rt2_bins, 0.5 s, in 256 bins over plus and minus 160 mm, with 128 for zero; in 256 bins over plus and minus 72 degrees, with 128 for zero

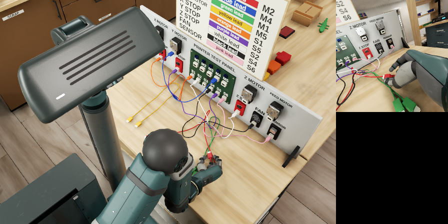R -7 515 28, -60 67 -44, 70 70 11, 13, tips 15 27 124, 15 66 126, 6 44 74. Base. Camera 296 27 1009, -45 42 -78, 69 73 -1

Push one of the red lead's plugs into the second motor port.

0 126 130 121 130 126 129 220 128 128 128 128 128 128 128 128 128 128 128 128
